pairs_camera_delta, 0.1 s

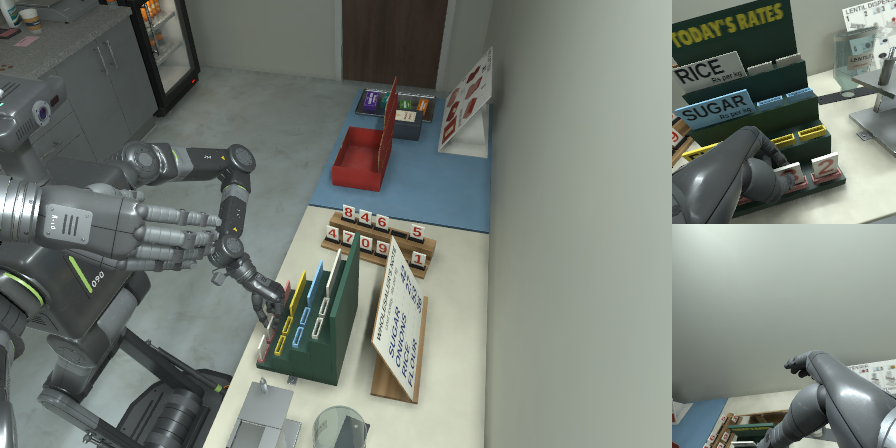R -195 -15 558, 40 -6 91, 88 31 -37, 96, tips 15 -12 123, 21 106 124, 4 106 125, -13 107 122, -28 104 102. L -169 258 1221, 4 94 35, -99 -2 17, 0, tips 15 -37 125, 16 -56 126, 7 -44 65, -10 -42 57, -22 -41 52. Base. Camera 1106, -1 -72 -70

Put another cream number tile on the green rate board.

R: position x=+0 y=+0 z=+0 | L: position x=+0 y=+0 z=+0 grip=+4 thumb thumb_x=+0 thumb_y=+5 thumb_z=+0 index index_x=-1 index_y=-5 index_z=+0 middle middle_x=+0 middle_y=+0 middle_z=+1 ring ring_x=+0 ring_y=+0 ring_z=+1 little little_x=+0 little_y=+0 little_z=+1 | base forward=+0 left=+0 turn_left=+0.0
